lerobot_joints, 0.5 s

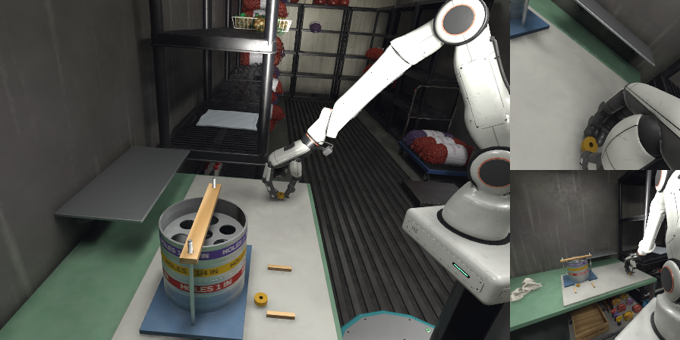R joints 51 23 121 73 23 -112, 481 -365 41, 1 0 -100, 96 -29 1, 19, tips 22 43 177, 34 85 177, 8 82 178, -14 57 86, -30 57 78. Torso joints 556. Base. Camera 817 531 571, -23 -87 -43, -97 23 6
{"j1.pos": 50.6, "j2.pos": 22.7, "j3.pos": 120.8, "j4.pos": 72.5, "j5.pos": 23.5, "j6.pos": -111.9, "grip.pos": 14, "thumb_x.pos": 22.2, "thumb_y.pos": 43.1, "thumb_z.pos": 176.6, "index_x.pos": 34.1, "index_y.pos": 85.1, "index_z.pos": 177.5, "middle_x.pos": 8.2, "middle_y.pos": 81.7, "middle_z.pos": 177.6, "ring_x.pos": -14.0, "ring_y.pos": 57.3, "ring_z.pos": 86.3, "little_x.pos": -30.0, "little_y.pos": 57.1, "little_z.pos": 78.1, "t1.pos": 556.2, "forward.pos": 0.0, "left.pos": 0.0, "turn_left.pos": 0.0}

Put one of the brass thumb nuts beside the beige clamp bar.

{"j1.pos": 50.7, "j2.pos": 20.0, "j3.pos": 120.6, "j4.pos": 65.1, "j5.pos": 24.5, "j6.pos": -104.5, "grip.pos": 3, "thumb_x.pos": 23.6, "thumb_y.pos": 62.2, "thumb_z.pos": 170.8, "index_x.pos": 32.3, "index_y.pos": 76.3, "index_z.pos": 174.6, "middle_x.pos": 8.6, "middle_y.pos": 73.5, "middle_z.pos": 173.7, "ring_x.pos": -13.9, "ring_y.pos": 58.6, "ring_z.pos": 80.6, "little_x.pos": -30.1, "little_y.pos": 58.7, "little_z.pos": 73.6, "t1.pos": 556.3, "forward.pos": -0.2, "left.pos": -0.1, "turn_left.pos": 0.0}
